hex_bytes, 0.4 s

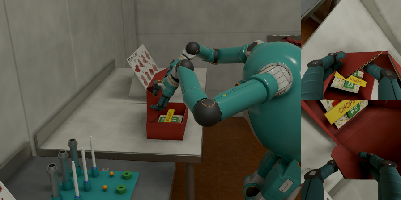R 40 566 1727, -66 72 -20, -43 -58 -69, 35, tips 0 -27 146, 12 25 147, -12 26 147. L -12 561 1459, -56 74 36, -19 -54 82, 31, tips 0 25 145, 12 -20 146, -12 -26 146. Base. Camera 1548, -2 35 94, 100 5 0

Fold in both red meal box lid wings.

74E7627B860BAA336D69F8006B17FA8008D67FC80091C7F889C7A77D6611589CB0B998008298048007FE7F98007AF803800800800
